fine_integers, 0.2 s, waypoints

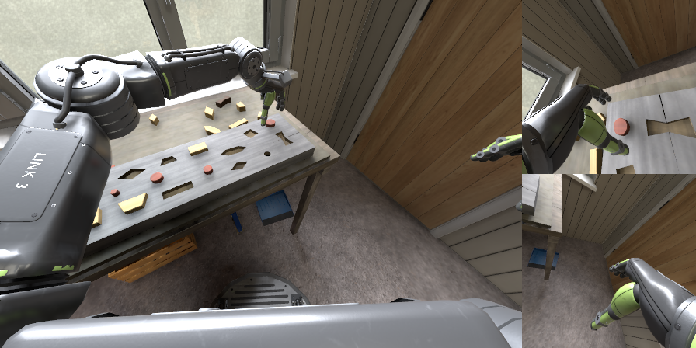R 280 -471 159, 1 0 -100, 99 -16 1, 96, tips 15 -12 123, 21 106 124, 4 106 125, -13 107 122, -28 104 102. L 633 -67 89, 4 -2 -100, -79 61 -5, 91, tips 19 12 123, 24 -94 126, 6 -95 126, -10 -40 66, -21 -39 59. Base. Head -2 51. Camera 98 -6 425, 63 -2 -78, -4 -100 0
27992,-47125,15924,23936,20323,135,9600,1495,-1205,12306,2111,10566,12423,395,10633,12532,-1254,10669,12162,-2814,10436,10223,63323,-6700,8851,-13692,27995,-602,9121,1854,1206,12275,2365,-9354,12626,620,-9478,12604,-995,-4020,6618,-2102,-3929,5936,0,0,0,-405,8931

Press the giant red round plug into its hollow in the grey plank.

27899,-47064,16007,23924,20304,160,9600,1492,-1200,12307,2113,10562,12425,393,10631,12533,-1256,10666,12164,-2815,10434,10224,63977,-2749,11220,-12849,28608,-49,9600,1588,1227,12261,2364,-10026,12533,611,-10098,12554,-1003,-4017,6599,-2068,-3934,5940,-9,-3,3,-406,8931
